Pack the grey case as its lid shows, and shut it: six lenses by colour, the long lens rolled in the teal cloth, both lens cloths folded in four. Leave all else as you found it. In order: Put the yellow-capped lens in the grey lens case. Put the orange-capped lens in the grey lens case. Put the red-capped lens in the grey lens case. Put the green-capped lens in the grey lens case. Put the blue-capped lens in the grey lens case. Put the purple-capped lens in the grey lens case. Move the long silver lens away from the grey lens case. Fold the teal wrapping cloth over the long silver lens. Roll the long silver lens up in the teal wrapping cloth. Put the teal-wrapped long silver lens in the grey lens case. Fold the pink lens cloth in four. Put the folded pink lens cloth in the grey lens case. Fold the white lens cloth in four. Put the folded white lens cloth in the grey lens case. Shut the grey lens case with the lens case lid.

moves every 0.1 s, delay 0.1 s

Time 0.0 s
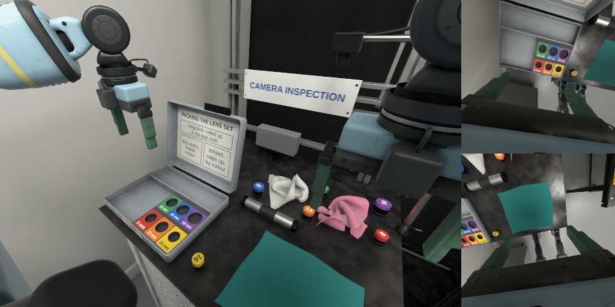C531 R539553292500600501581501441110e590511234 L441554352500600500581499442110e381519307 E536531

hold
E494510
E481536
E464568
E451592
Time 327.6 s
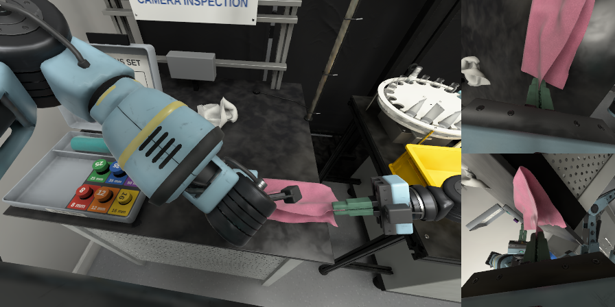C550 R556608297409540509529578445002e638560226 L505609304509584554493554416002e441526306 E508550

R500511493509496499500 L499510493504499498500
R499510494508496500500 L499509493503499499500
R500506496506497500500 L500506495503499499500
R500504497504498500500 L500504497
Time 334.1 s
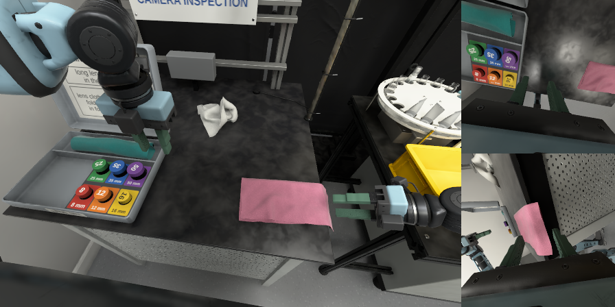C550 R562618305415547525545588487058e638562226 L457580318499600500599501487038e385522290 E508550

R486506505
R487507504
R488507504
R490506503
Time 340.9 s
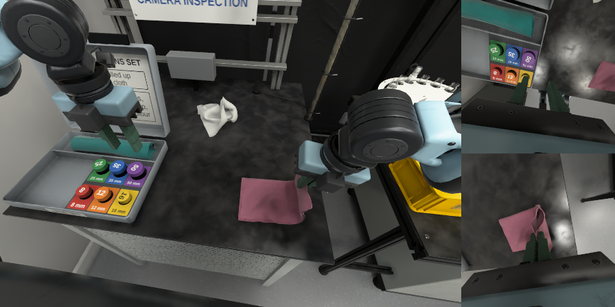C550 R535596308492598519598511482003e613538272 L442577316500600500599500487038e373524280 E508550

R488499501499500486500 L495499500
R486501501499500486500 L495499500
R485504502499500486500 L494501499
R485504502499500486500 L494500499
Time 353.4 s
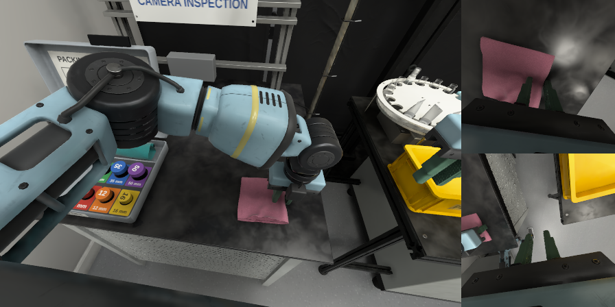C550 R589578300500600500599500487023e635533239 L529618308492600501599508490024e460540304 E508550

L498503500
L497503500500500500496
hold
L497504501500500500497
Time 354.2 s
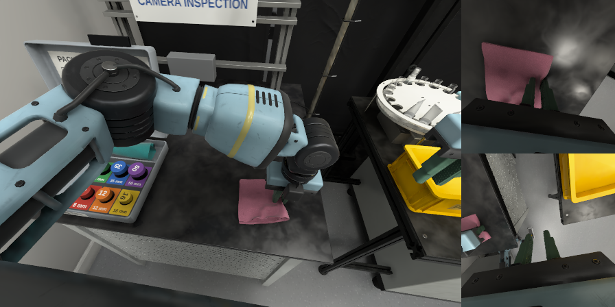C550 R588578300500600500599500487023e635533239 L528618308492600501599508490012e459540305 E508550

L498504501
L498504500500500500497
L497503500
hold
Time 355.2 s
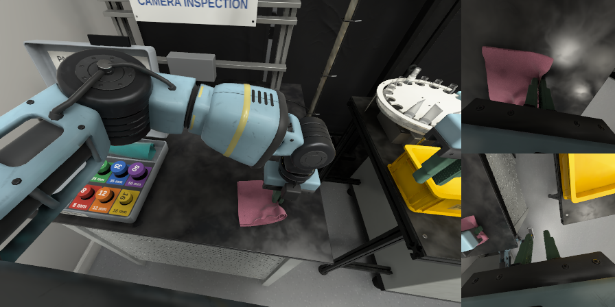C550 R588578300500600500599500487023e635533239 L527618308492600501599508491004e457539305 E508550

hold
hold
hold
hold
L499503500
hold
L499504500
hold
hold
hold
hold
L499503500
hold
L499504500
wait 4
L499503500
hold
L499504500
hold
hold
hold
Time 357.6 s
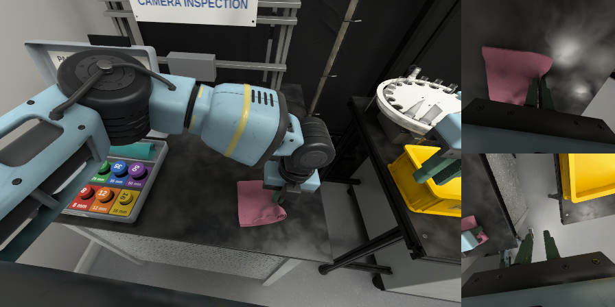C550 R588578300500600500599500487023e635533239 L527618308492600501599508490004e457539305 E508550

hold
L499503500
hold
L499504500
hold
hold
hold
hold
L499503500
hold
L499504500
hold
hold
hold
L499503500
hold
L499504500
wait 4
L499503500
hold
L499504500
hold
hold
hold
L499500500
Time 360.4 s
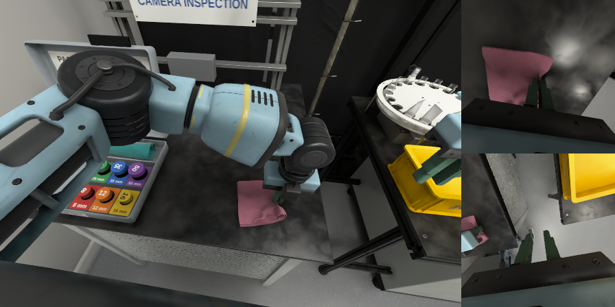C550 R588578300500600500599500487023e635533239 L527618308492600501599508491004e457540305 E508550

L498496500
L496489500500500499500
L494483501500501498500
L491480501
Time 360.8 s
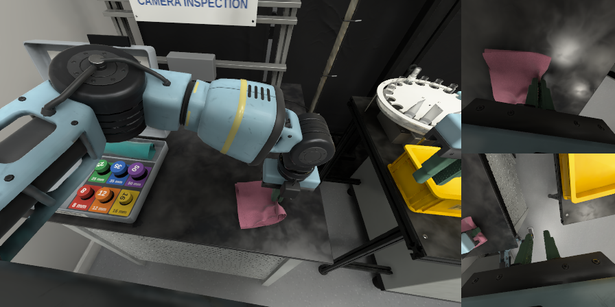C550 R588578300500600500599500487023e635533239 L525614308494600501599506490004e454537306 E508550

L489479501500500498500
L488480501
L487481501499500499500e482487502
L487481501499500499500e483487501
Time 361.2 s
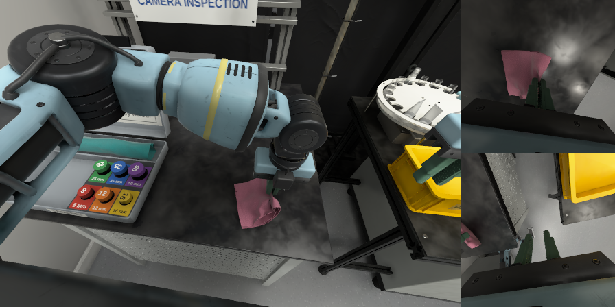C550 R588578300500600500599500487023e635533239 L520605308496600500599504490004e447531306 E508550

L487481501500501498500e482488502
L486481502e483488500
L485483502499500499500e482490500
L485482502499500499500
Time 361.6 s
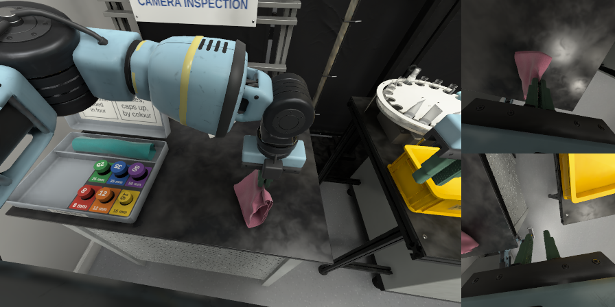C550 R589579300500600500599500487023e635533239 L514597309498600500599502489004e439527307 E508550

L485482501500500499500
L485484501
L485483501500501499500
L483484501
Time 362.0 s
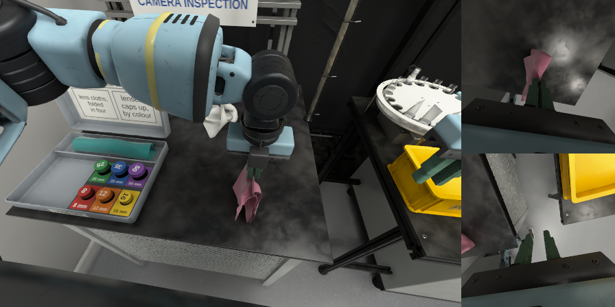C550 R588579300500600500599500487023e635533239 L508590310500600500599500489004e431523306 E508550

L482484501
L483484502
L483485502500501500500
L482486501
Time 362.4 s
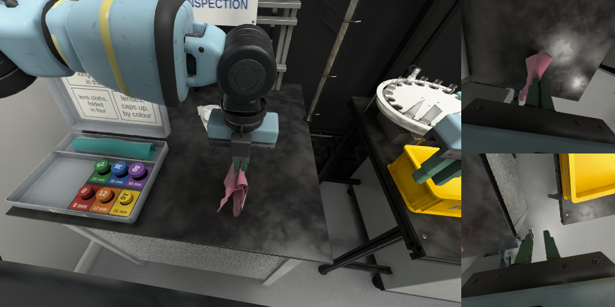C550 R588579300500600500599500487023e635533239 L500583310500600500599500488004e423520305 E508550

L481487501e481490494
L480488501
L479488501
L479489501
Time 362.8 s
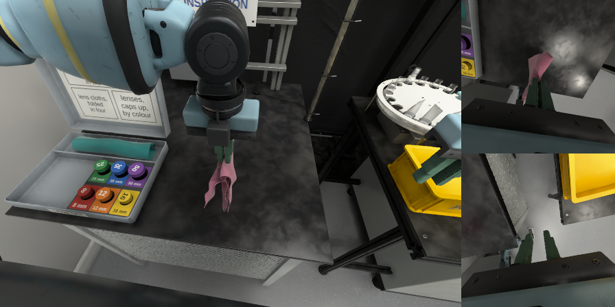C550 R588578300500600500599500487023e635533239 L491577310501600500599500487004e414517302 E508550

L479491502
L481492502
L483493501
L488495500
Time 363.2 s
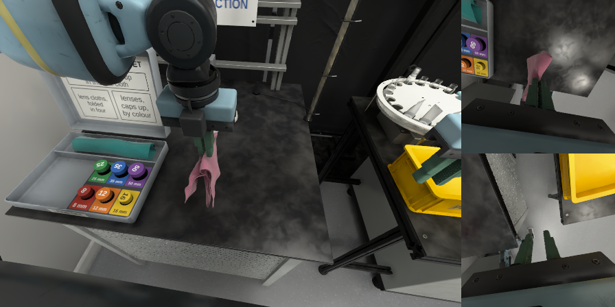C550 R589578300500600500599500487023e635533239 L483574311501600500599500487004e406516299 E508550

L493498500
L497499500
hold
hold
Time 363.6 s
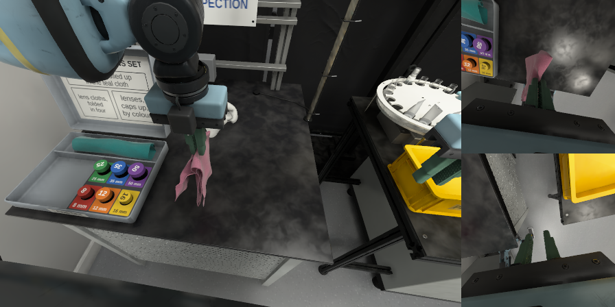C550 R588579300500600500599500487023e635533239 L481573311500600500599500487004e404516299 E508550

hold
hold
hold
hold
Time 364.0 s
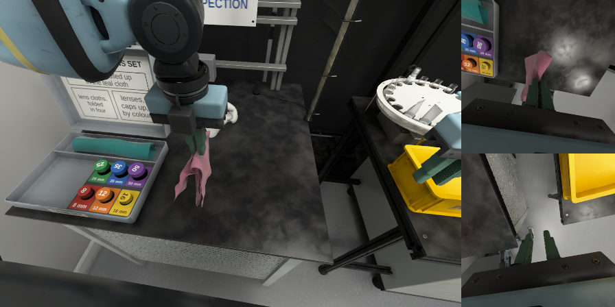C550 R588579300500600500599500487023e635533239 L481573311500600500599500487004e404516299 E508550

L494499501
L486498502
L474496502
L465495503e471501486
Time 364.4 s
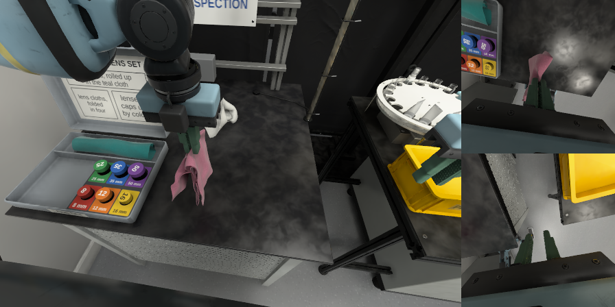C550 R588579300500600500599500487023e635533239 L475572312500600500599500487004e399517297 E508550

L459494503500501501500e466501482
L457494503e465504480
L457495504e466506479
L457495504
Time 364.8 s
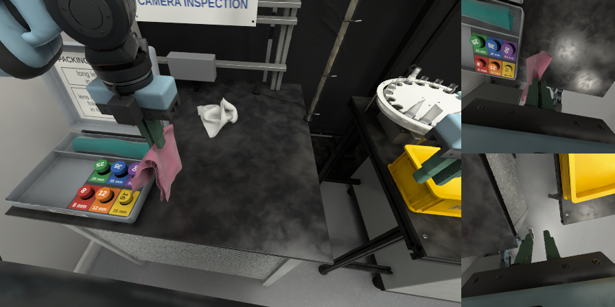C550 R588578300500600500599500487023e635533239 L457570313500600500599500487004e384519288 E508550

L456496504
L456497504
L457498505
L457500505
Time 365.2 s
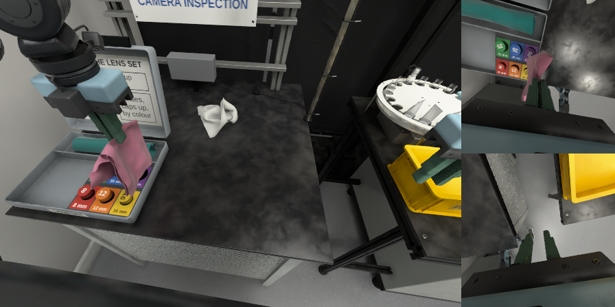C550 R589579300500600500599500487023e635533239 L438568315500600500599500486004e371524277 E508550

L457500505e478509475
L457500505
L456500505
L456500504
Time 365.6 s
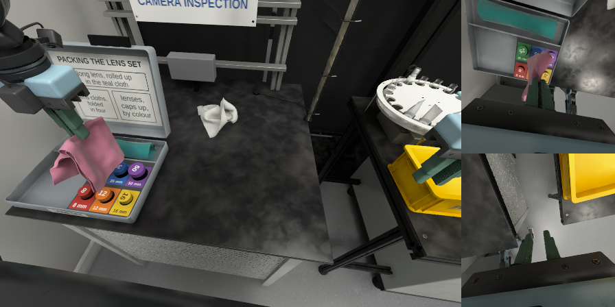C550 R588579300500600500599500487023e635533239 L419568317500600500599500486004e362529267 E508550

L457500505
L457500505
L457500505
L457501505
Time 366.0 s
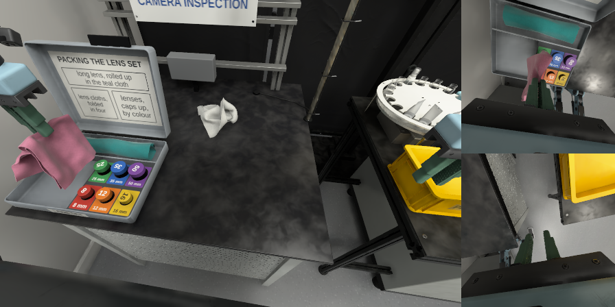C550 R588579300500600500599500487023e635533239 L400568318500600500599500486004e357534258 E508550

L457502506
L457503506
L457504506
L457504506
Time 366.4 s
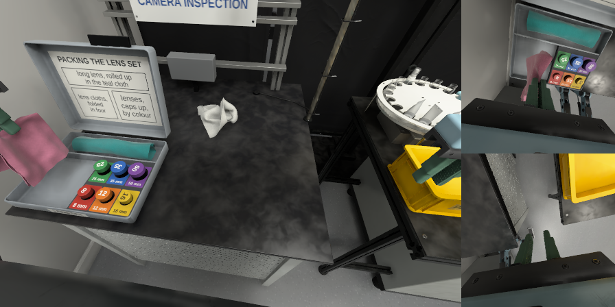C550 R588579300500600500599500487023e635533239 L381570321500600500599500486004e354537252 E508550

L457505506
L457506506
L458510506
L461515506
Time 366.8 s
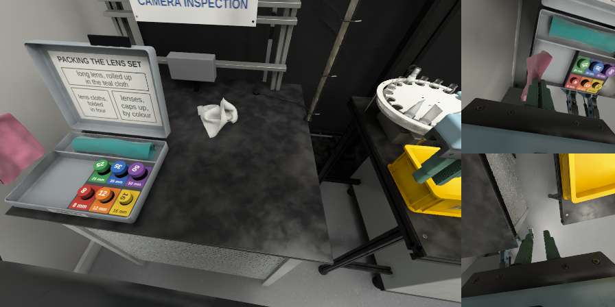C550 R588579300500600500599500487023e635533239 L363573323500600500599500486004e353539249 E508550

L465521505
L470524504
L479520503500499500500
L487512502
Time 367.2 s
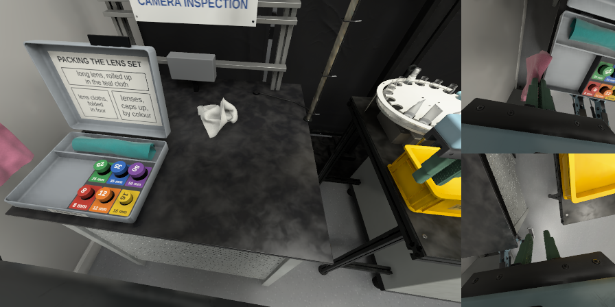C550 R589579300500600500599500487023e635533239 L350582325500600500599500487004e353540249 E508550

L494506501
hold
L500500500
hold
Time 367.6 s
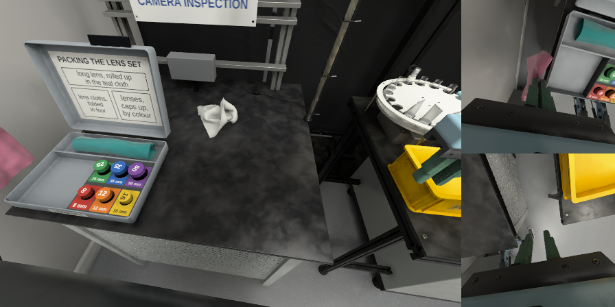C550 R588579300500600500599500487023e635533239 L348583325500600500599500487004e353541249 E508550

hold
hold
hold
L501503500500500501500
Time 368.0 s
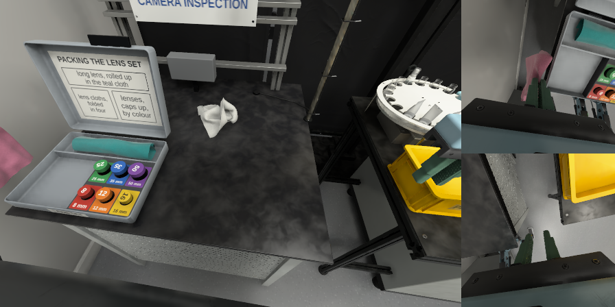C550 R588579300500600500599500487023e635533239 L348583325500600500599500487004e353541249 E508550

L502508500
L502513499500500502500
L503516499501500503500
L503517499501500503500
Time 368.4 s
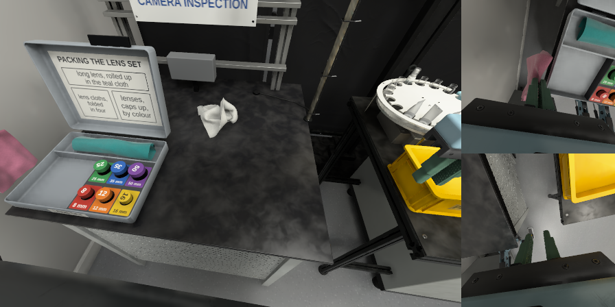C550 R588579300500600500599500487023e635533239 L349588325497600500599503487004e353541248 E508550

L504517499501501503500
L505517499501500503500
L506516499501500503500
L508515499500500504500
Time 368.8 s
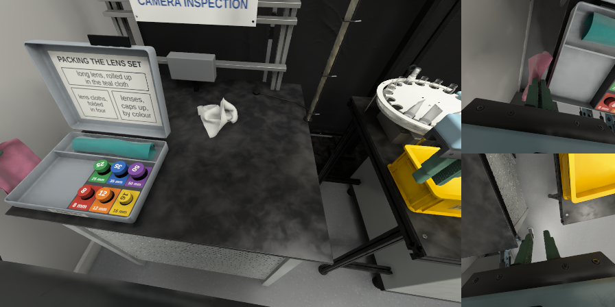C550 R588579300500600500599500487023e635533239 L351595324492600501599508487004e352543246 E508550

L510513499500500505500
L512511499501500506500
L513510498501500506500
L514509498501500505500
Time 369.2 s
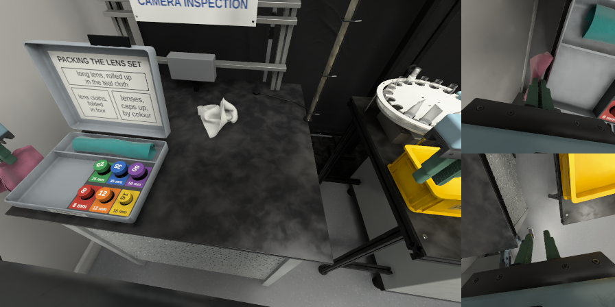C550 R588579300500600500599500487023e635533239 L356601324483599502598517487004e352543246 E508550

L515508498501500505500
L515507498501500505500
L515506498501500505500
L515506498500500505500
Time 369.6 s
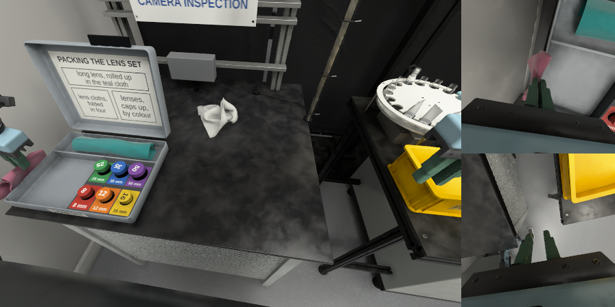C550 R588579300500600500599500487023e635533239 L363604323476597504596524487004e353544247 E508550

L515506497500500505500
L516505498501500505500
L516505498501500505500
L516505498500500505500
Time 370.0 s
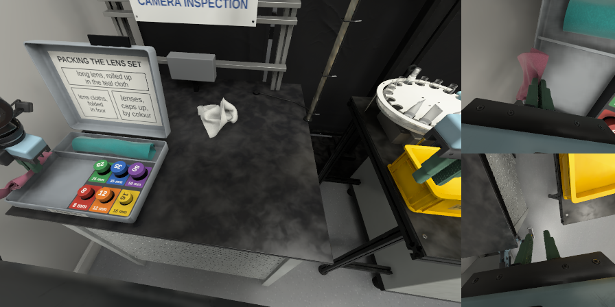C550 R588579300500600500599500487023e635533239 L370606322469595505594532488004e353544250 E508550

L516505498500500504500
L516505498500500503500
L514505498500500502500
L511503498500500501500
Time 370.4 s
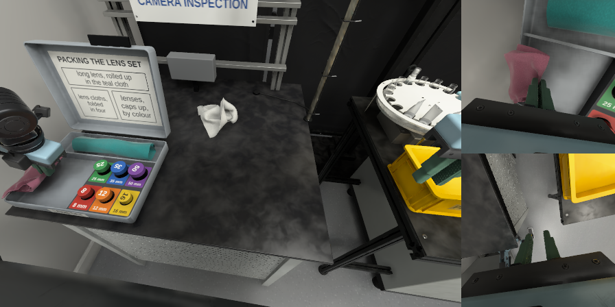C550 R588579300500600500599500487023e635533239 L376608321464593505592536488004e355544254 E508550

L507502499500500501500
hold
L501500500
hold
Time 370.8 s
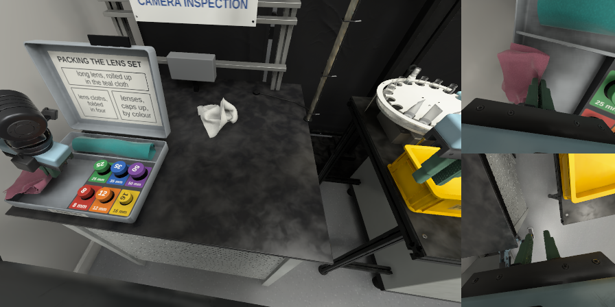C550 R588579300500600500599500487023e635533239 L378609321463593505592537488004e355545255 E508550

hold
L500500500
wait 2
L502501500
L504502500
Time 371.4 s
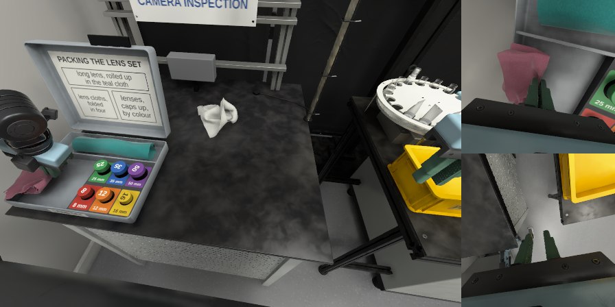C550 R588579300500600500599500487023e635533239 L378609321463593505592537488004e355545255 E508550

L506503500
L508503499501500500500e502497505
L509503499
L509503500
